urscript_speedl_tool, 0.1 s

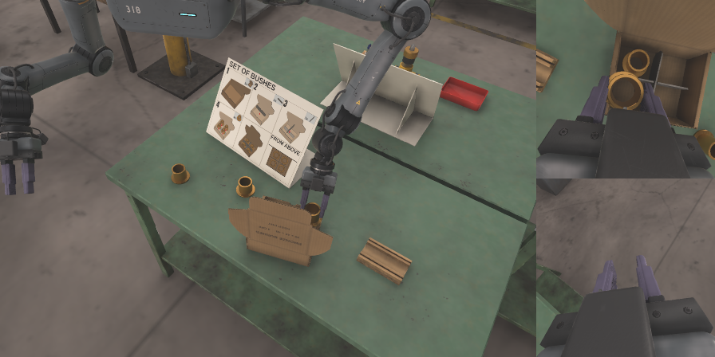R -598 765 577, 7 61 -79, -100 0 -10, 32. L 135 956 648, -15 84 -51, -96 1 29, 47. Base. Camera 1093, 0 78 63, 100 -1 0

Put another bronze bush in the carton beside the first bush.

speedl(in_tool([0.000, 0.000, 0.000, 0.00, 0.00, 0.00]), a=5) # right
rq_move(169) # right
speedl(in_tool([-0.025, 0.069, -0.018, -0.01, -0.01, 0.04]), a=5) # left
rq_move(154) # left
set_base([0.000, 0.000, 0.00])
